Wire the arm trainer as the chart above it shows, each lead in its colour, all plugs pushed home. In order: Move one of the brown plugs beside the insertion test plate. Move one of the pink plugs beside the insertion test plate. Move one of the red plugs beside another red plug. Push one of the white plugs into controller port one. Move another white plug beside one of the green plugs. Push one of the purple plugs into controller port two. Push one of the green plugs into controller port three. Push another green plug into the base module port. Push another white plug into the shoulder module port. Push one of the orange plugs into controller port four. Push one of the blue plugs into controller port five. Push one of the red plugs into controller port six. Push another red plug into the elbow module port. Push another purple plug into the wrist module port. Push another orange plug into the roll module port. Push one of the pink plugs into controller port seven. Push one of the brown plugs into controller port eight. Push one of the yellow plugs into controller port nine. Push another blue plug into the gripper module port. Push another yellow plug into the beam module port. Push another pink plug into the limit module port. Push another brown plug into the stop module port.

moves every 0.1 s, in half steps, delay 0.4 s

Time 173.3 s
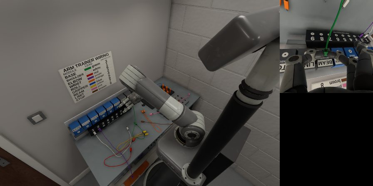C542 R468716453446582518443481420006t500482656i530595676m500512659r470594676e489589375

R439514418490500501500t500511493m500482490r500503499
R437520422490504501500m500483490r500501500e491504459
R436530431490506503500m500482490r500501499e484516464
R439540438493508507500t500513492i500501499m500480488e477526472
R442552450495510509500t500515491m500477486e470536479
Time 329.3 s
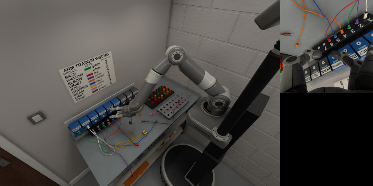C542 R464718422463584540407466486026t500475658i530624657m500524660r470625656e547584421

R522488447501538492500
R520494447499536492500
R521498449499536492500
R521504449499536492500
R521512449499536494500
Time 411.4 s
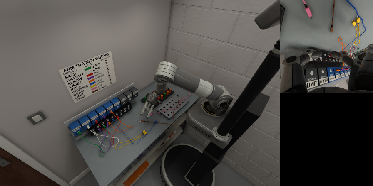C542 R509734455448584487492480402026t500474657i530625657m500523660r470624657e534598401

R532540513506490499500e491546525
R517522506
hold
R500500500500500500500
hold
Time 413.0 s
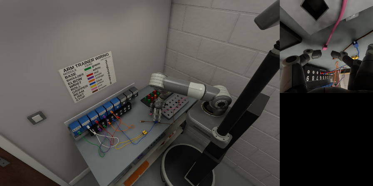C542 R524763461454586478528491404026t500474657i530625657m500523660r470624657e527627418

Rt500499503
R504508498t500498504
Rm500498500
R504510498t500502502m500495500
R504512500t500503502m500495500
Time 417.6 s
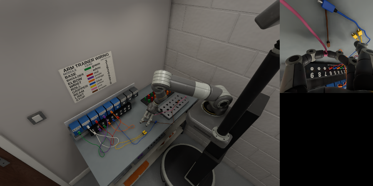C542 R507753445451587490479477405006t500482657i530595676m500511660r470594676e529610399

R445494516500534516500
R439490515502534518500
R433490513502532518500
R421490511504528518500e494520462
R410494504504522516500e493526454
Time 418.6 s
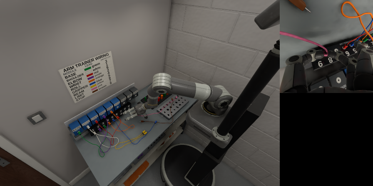C542 R473750453433571521436460434006t500482657i530595676m500511660r470594676e528613393

Rt500516490i500499500m500473481r500499500
R500500500500498500500t500513493i500496502m500478486r500497501
Rt500510495i500494502m500483490r500494502
Rt500508496i500497501m500485492r500497501
Ri500501500r500501500
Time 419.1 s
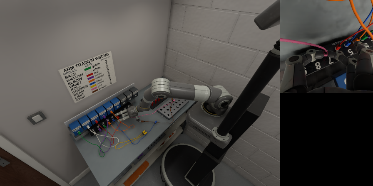C542 R458752449431569522437459434006t500482657i530595676m500511660r470594676e527618390

Ri500512495r500511495
Ri500517491r500518491
Ri500517490r500517491
Ri500517489r500517490
Ri500515489r500516489
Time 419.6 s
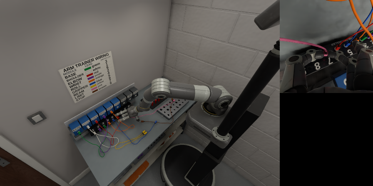C542 R458752449431569522438459433007t500482657i530591678m500512661r470591678e527618390

Ri500512491r500514489
Ri500508494m500485491r500510492
hold
hold
hold
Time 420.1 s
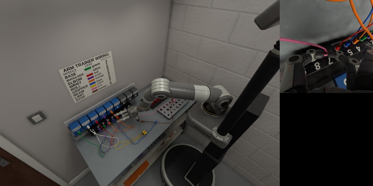C542 R458752449431569522438459433007t500482657i530616664m500512661r470616664e527618390

R492506501500502500500
R482512502498504500500
R476514503498504500500
R477510507
R485506508500502500500
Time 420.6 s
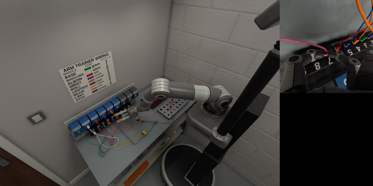C542 R458752449431569522438459433007t500482657i530624657m500512661r470626656e527618390

R489502509
R491498509
R493500511
hold
hold
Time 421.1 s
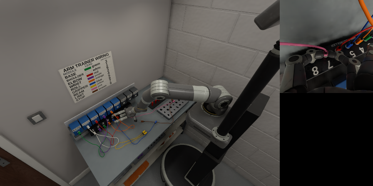C542 R453755450432570523436458436007t500482657i530624657m500512661r470626656e526622391

hold
hold
hold
Rt500503500i500499501m500493497r500497502
Rt500507497i500494505m500487493r500494505
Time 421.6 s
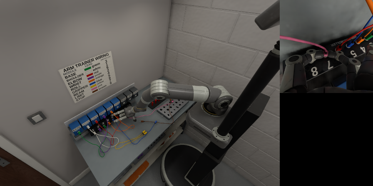C542 R451755451432570523436458436007t500482657i530624657m500512661r470626656e525622392

Rt500512494i500493506m500479487r500493506
Rt500516491i500492506m500474482r500492506
Rt500517490i500492506m500472480r500492506
Rt500517490i500492506m500471479r500492506
R497498506i500492505r500492505
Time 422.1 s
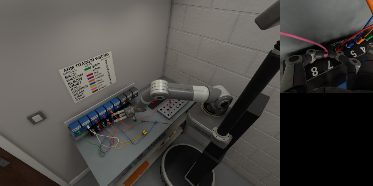C542 R451755451432569523436458436007t500482657i530622659m500512661r470623658e525622392

R495498509i500492505r500492505
R491498511i500492505r500492505
R489500513i500492505r500492505
R490498515i500493504r500492505
R486498518
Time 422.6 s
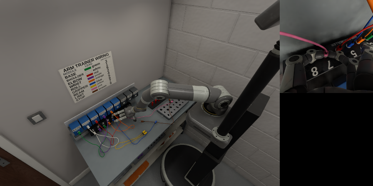C542 R451755451432570523436458436006t500483657i530610668m500512660r470611667e525622392

R484500518
R482500520i500498501m500471480r500492505
hold
hold
R489498513r500493504
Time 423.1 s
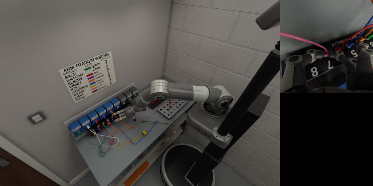C542 R451755452432569523436458436006t500483656i530599675m500512660r470607670e525623394

R495498509
R495498507
hold
hold
R499498506
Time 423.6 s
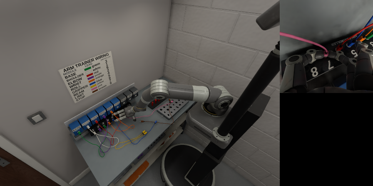C542 R451755452431569522436457436006t500483656i530597676m500512660r470606671e525623394

R500498504
R497498506
R495498511
R491500513
R488500515
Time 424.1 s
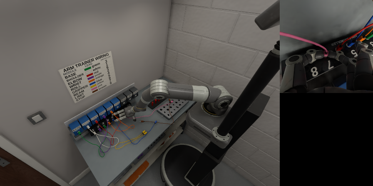C542 R451755452431569523436457436006t500482657i530597676m500512660r470606671e525623393

R486500518
R484500518
R484500518
hold
R482498518
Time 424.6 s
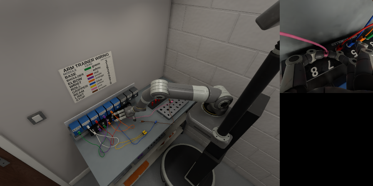C542 R451755452431569523436457436006t500483656i530597676m500512660r470606671e525623394

R480498518
R480496520
R482496520
R484496522
R485498524
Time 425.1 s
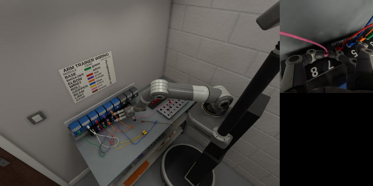C542 R450755452431569522436457436006t500482656i530597676m500512660r470607671e525623394

R484500522
R484502522
R482502520
R480502518
R480500518e499504506
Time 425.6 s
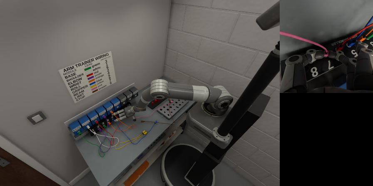C542 R450755452431569522437457435006t500482656i530597676m500512660r470606671e525623395

R482498518e500498504
R489498513e500498502
R497498508
R497498506
R497498508
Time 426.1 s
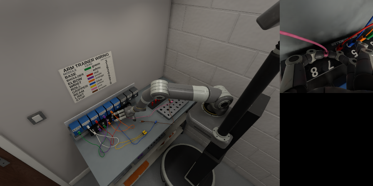C542 R450755452431569523436457436006t500482656i530597676m500512660r470607671e525624394

hold
hold
R499498506t500515492m500475484r500495503
R500500502500502500500t500506497m500488494r500498501
Rt500499500m500499500r500501500
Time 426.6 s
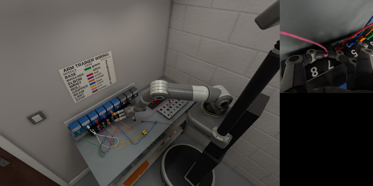C542 R450755452431569523436457436006t500482657i530597676m500512660r470606671e525623393

Rt500498500m500501500r500501500
Rt500497500m500502500r500499500
R500500504500500498500t500496499m500503499r500500499
R502500502495498492500t500495500i500511494m500507499r500502498
R502500498489494489500t500497501i500516490r500511492
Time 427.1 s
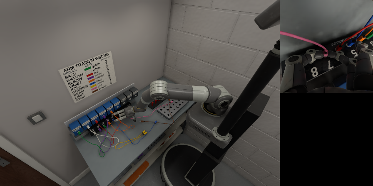C542 R451755452431568523436457436009t500481657i530597676m500513661r470608670e525623392

R502500498487494487500t500500501i500516490m500504500r500513490
R502500500489494487500i500515490r500514489
R500498498493496491500i500512491r500508493
Ri500509493r500504497
hold
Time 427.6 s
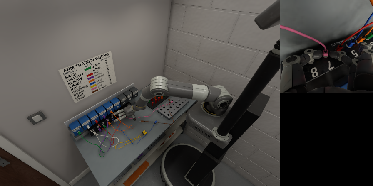C542 R451755452434573518435457437020t500476657i530609669m500520660r470614666e526621398

hold
Rt500505500m500495500
Ri500502498
Rm500495500
Rt500500501m500495500
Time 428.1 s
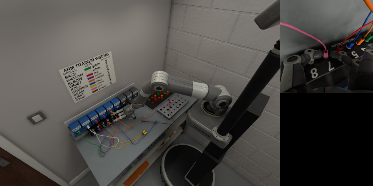C542 R451756452438577514434458437020t500477657i530623658m500520660r470625657e527617405

Rt500498500m500495500
Rt500502499i500501499m500496498
Rt500510494i500499501m500486491r500497503
R502500500t500517490i500495504m500478484r500493506
Rt500517490i500492506m500475483r500491508
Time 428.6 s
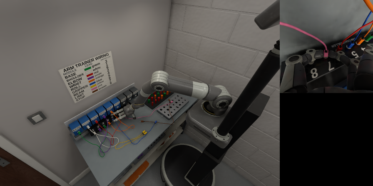C542 R451756452438577514434458437010t500480658i530623659m500514660r470625657e527617405

Rt500517490i500492507m500474483r500492506
Ri500492506r500491506
Rt500517490i500492505r500494504
Ri500495503r500496503
hold
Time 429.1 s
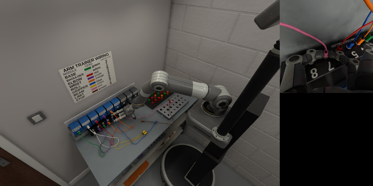C542 R451756452438577514434458437006t500483657i530616664m500513659r470617663e527617405

hold
hold
hold
hold
hold
hold
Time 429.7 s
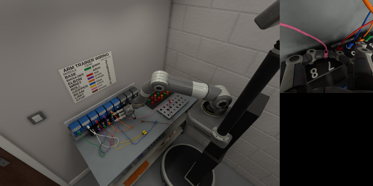C542 R451755452438577513434458438006t500483657i530602674m500512659r470612668e527617405

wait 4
R500500502
R498500502
R495500507
R493500509
R489500511
R487500513
R486500516
R484500516
hold
hold
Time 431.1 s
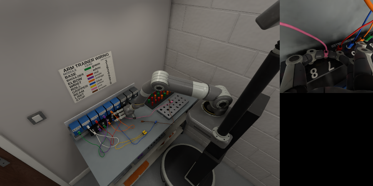C542 R451756452438577513435458437006t500483657i530602674m500512659r470612667e527617406

R494500505
R500498500
R502498500
hold
hold
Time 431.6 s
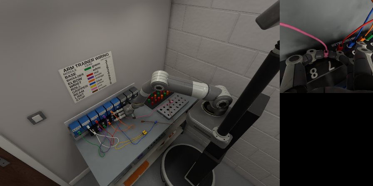C542 R450756453437577513435457437006t500483657i530602674m500512659r470612668e527618407

R502500500m500473482r500496503
R504500498
R502500500
R498500504
R495500507
R491500509
R489500511
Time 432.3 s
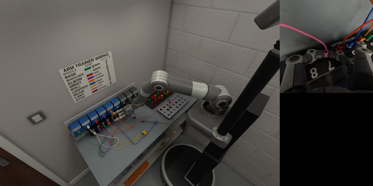C542 R450755453437577513435458437006t500483657i530602674m500512660r470612668e527617406

R487500513
R485500514
R487500511
R493500507
R498498502
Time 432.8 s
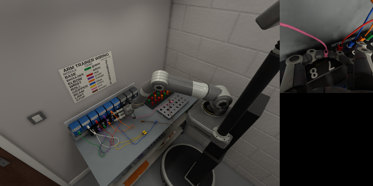C542 R450756453437577513435458437006t500483657i530602674m500512659r470612668e527617407

hold
hold
Rt500513493i500505497m500479487r500499501
Rt500505498i500502499m500492496
Rt500499500i500499500m500500501r500499500
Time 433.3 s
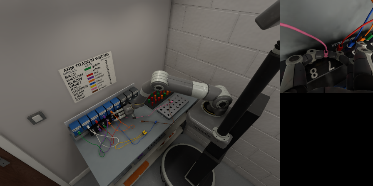C542 R450755453437577513435457437006t500483657i530602674m500512659r470612668e527617407

Rt500498500i500499501m500502500r500499500
R496500504t500497500m500502500r500501500
Rt500496499m500503499r500502499
Rt500492500i500511493m500510500r500509493
Rt500494500i500516489m500509500r500509493
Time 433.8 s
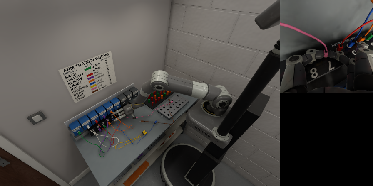C542 R450755453437577513435458437008t500482657i530603673m500513660r470612668e527617407

Rt500497501i500511492m500506500r500509492
Ri500506496m500501500r500506495
Ri500505496r500504496
Ri500505496r500505496
R502498498i500508493
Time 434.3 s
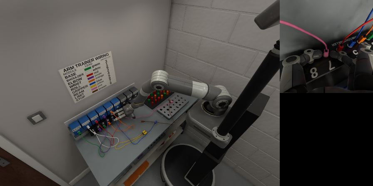C542 R450755454438577514434458438024t500475657i530611668m500522660r470618663e527617407

R511492491
R523484485
R533476488i500504496e508472479
R544474497e510468485
R556470512i500505496e514462500
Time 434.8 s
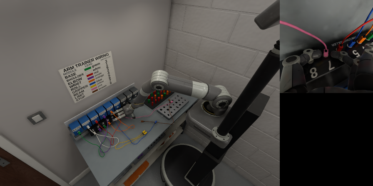C542 R450755453438577514434458437026t500474658i530620661m500523660r470623658e527617407

R565470525i500503497e516460514
R575470538500496498500i500503497e519460530
R577468542502494496500i500501499e524456536
R576458518503486492500e530444517
R575448486507480489500
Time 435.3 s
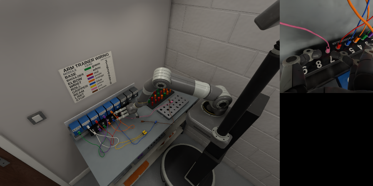C542 R460749452438577514434458437026t500474658i530622659m500523660r470625657e530609403

R578458455513480493500
R579482435516484500500
R577512433518488500500
R572534438519492494500e482532411
R555556452518494484500
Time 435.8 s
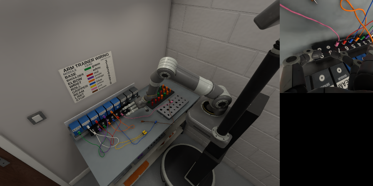C542 R481738457441580511439464430026t500474658i530625657m500523660r470625657e537595407

R537568468515494476500
R520558482512496479500
R511538491506500485500
R506518495503500492500
hold
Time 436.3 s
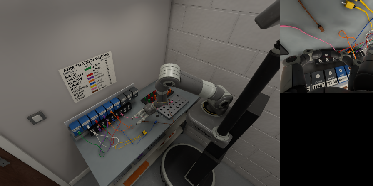C542 R501742441444581517445479419026t500474658i530625657m500523660r470625657e535597387

hold
hold
R498512502500498500500
R496526504500496498500
R495540507500496498500
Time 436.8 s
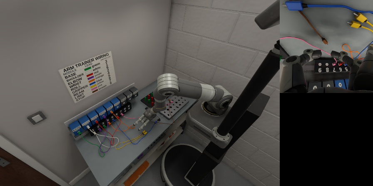C542 R504752438454586521445491417026t500474658i530625657m500523660r470625657e533604380

R494550505498496500500
R496550502498496500500
R498542504
R498534502
R500526500
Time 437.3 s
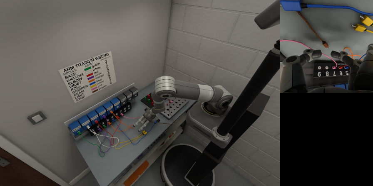C542 R503758439454587520447491415026t500474658i530625657m500523660r470625657e531609381

R502514500
hold
Rt500499502
hold
Rt500502502m500496500
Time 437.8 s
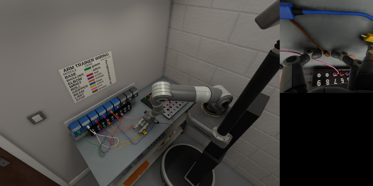C542 R502767440454586519448491415024t500475656i530625657m500523660r470625657e527619384

R507504493t500503502m500495500e499508494
R513502491m500495500
Rt500502501m500495500
R504502498t500502501m500495500
Rt500502501m500495500
Rt500503501m500495500
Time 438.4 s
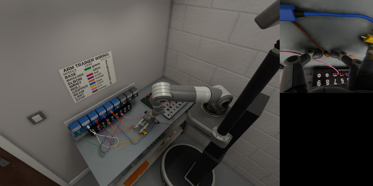C542 R503767440454587519449491415018t500478656i530625657m500519660r470625657e527619383

Rt500503501m500495500
Rt500504501m500495500
Rt500499501m500499500
Rt500506497i500497503m500488493r500497503
Rt500513492i500493506m500478485r500494505
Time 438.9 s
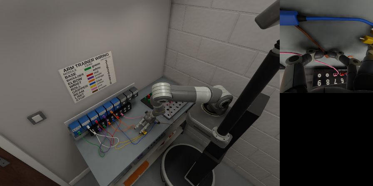C542 R504767440454587519448491415008t500481657i530625657m500512660r470625657e527619382

Rt500518489i500493506m500471479r500493506
Ri500492506r500492506
Rt500519489i500492506m500470478r500492506
Ri500492506r500492506
R500502498i500492506r500492505
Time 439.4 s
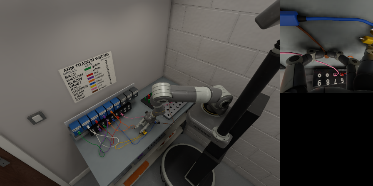C542 R504767440454587519448491415006t500482657i530621660m500511661r470621661e527619382

R500494498t500519488r500492505
R500482500i500492506r500492505
R500466502i500492505r500492505
R500456500t500516490i500492505m500474482r500493504
R500454500t500513492i500492505m500479486r500494503
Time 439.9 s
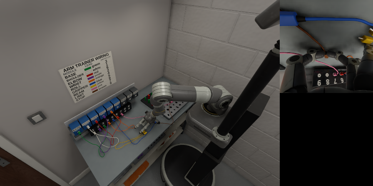C542 R504767439453587518449490415005t500483658i530617663m500511661r470608669e527619383

R500460500t500509495i500492505m500484490r500496502
R500476500i500492505
Ri500495503
hold
Ri500500499r500500499
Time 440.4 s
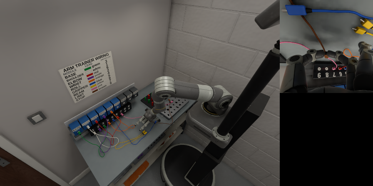C542 R504757439454587518449491415005t500483658i530604672m500511661r470598675e530610382

hold
R502504500500498500500i500500499r500499500
R504516498500494500500i500496501r500498501
R506530497500494500500
R506540497500494502500
